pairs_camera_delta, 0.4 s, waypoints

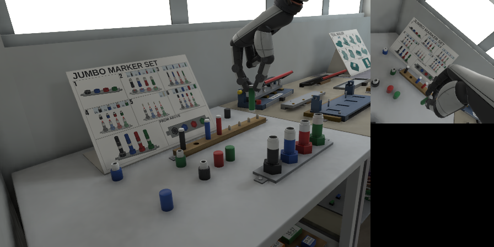R 178 -105 675, 9 94 33, -70 -17 69, 5, tips 22 51 176, 34 77 178, 8 77 178, -14 61 80, -31 59 72. Base. Camera 1167, -10 -94 -32

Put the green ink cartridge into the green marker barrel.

position x=+153 y=-32 z=-28 rotation rx=-0.5 ry=+0.3 rz=-0.7 grip=-5 thumb thumb_x=+1 thumb_y=+11 thumb_z=-3 index index_x=-1 index_y=-6 index_z=-2 middle middle_x=+0 middle_y=-5 middle_z=-2 ring ring_x=+0 ring_y=+0 ring_z=+0 little little_x=+1 little_y=+0 little_z=+1 | base forward=+0 left=+0 turn_left=+0.0
